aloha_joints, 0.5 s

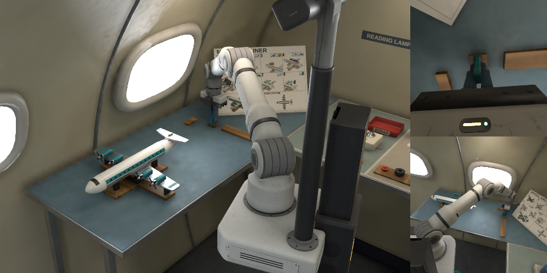R joints 55 61 60 0 58 53, 468 -575 35, 0 0 -100, -95 30 -1, 7. Torso joints 540. Base. Camera -248 1312 1080, 32 -81 -49, -93 -37 0
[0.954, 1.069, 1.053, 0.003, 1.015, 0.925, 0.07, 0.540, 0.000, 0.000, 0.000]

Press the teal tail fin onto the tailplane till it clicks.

[0.922, 0.963, 1.178, 0.003, 0.995, 0.957, 0.00, 0.541, 0.000, 0.000, 0.000]
